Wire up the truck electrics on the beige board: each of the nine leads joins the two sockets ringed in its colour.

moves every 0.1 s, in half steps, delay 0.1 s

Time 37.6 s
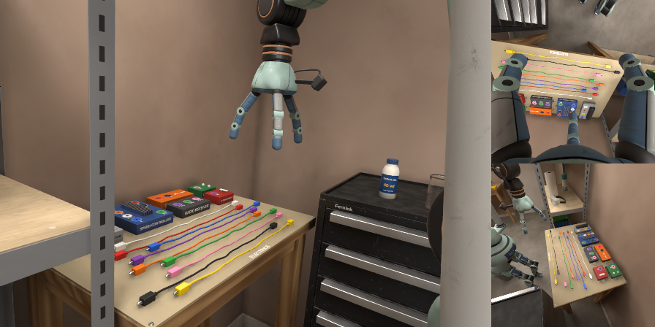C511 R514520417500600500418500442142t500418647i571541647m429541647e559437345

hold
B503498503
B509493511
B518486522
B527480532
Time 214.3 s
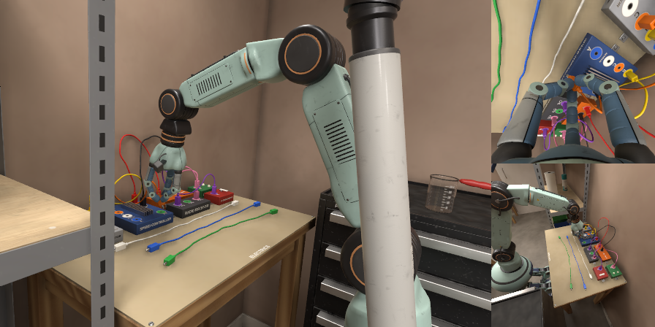C511 R448569458481597514421476556006t500493644i512504646m488505646e530480407

R429500463529534531500
R423504471528532528500
R420510484527528527500
R433516515522522521500
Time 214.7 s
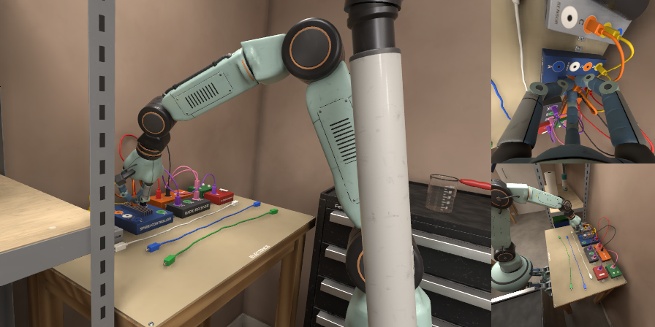C511 R432569452467585540444448565006t500493644i512504646m488505646e529479401

R451518540514516514500
R469516544509508508500
R479512535
R488506521
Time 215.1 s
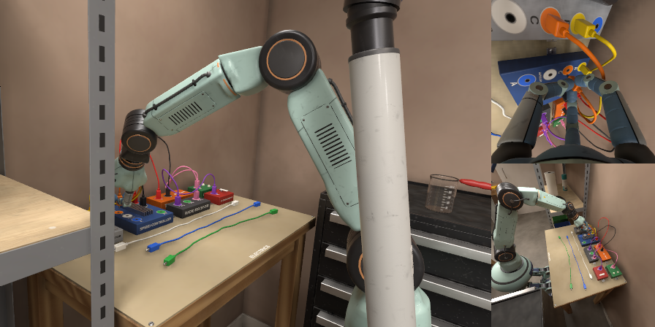C511 R422572460465578552456437564006t500493644i512504646m488505646e520484403

R494504511
hold
hold
hold
hold
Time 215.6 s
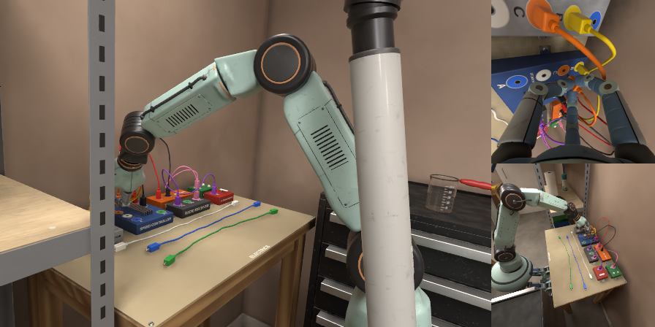C511 R421573462464578552456437564006t500493644i512504646m488505646e518486404

hold
R500504500494500501500
R500508500492500501500
R500512500
R500512500498500499500
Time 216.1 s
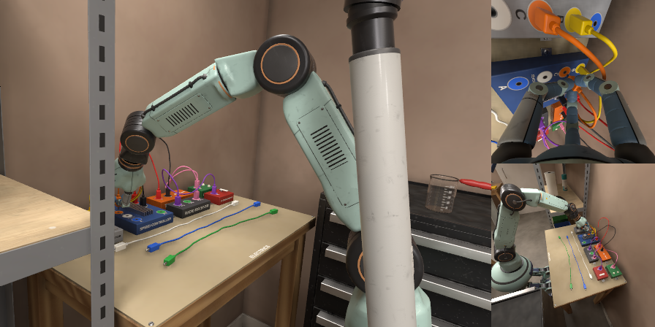C511 R421574461464579549456439566006t500493644i512504646m488505646e518486405

R500512500498500499500
R500510500
R500510500
R500510500
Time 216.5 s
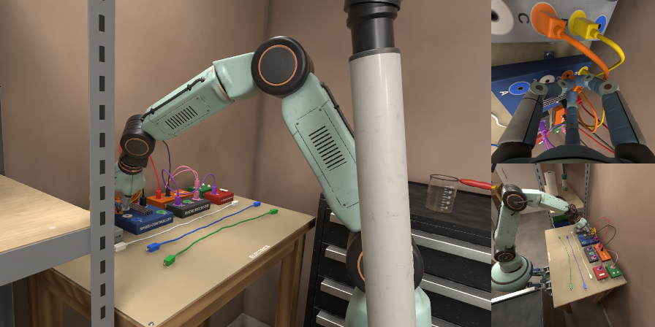C511 R421576461464580549456440566006t500493644i512504646m488505646e517487405

R499510502
R499510502
R499508502
hold
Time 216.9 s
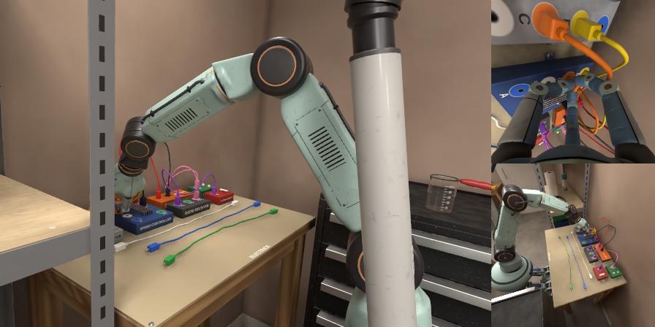C511 R421577461464580549456440566006t500494644i512505646m488505646e516487405

hold
R500504500t500508495i482492489m518491489
R500500500t500500499i490497495m510496495
Rt500489502i502503499m498503499
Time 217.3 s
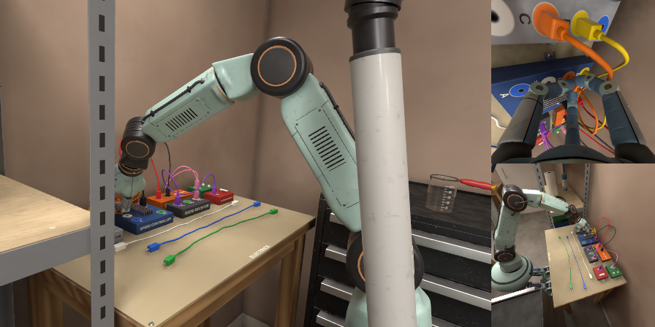C511 R421577461464580549456440566006t500493644i512505646m487505646e516487405

R499500502t500486502i506506500m495505500
Rt500486502i506506500m495506500
Rt500493501i506506501m495505501
Rt500498501i503502501m498502501
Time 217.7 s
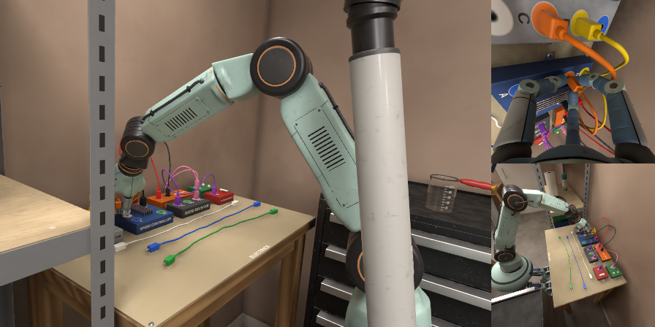C511 R421577462464580548456440567024t500480646i517510646m483510646e516487406

R500498500497500500500
R499490504486500491500i499500500m501499500
R498480509472500480500
R493478512457498473500i499500500
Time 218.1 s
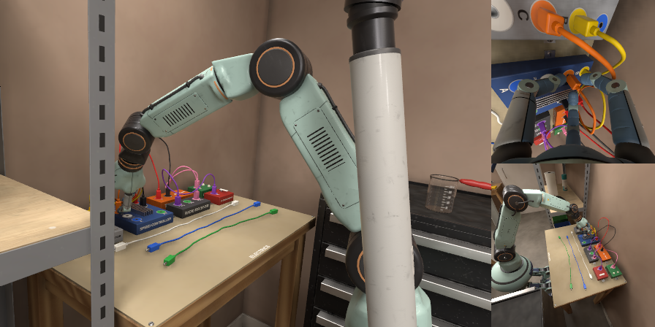C511 R421576462468585543453447571027t500479647i519511647m482511647e516488406

R490482512450498469500t500506500i496498500m505497500
R488488511453498469500i496498500
R491494511459498474500t500506500i491495500m505497500
R496498507476498485500t500506500i496498500m505497500
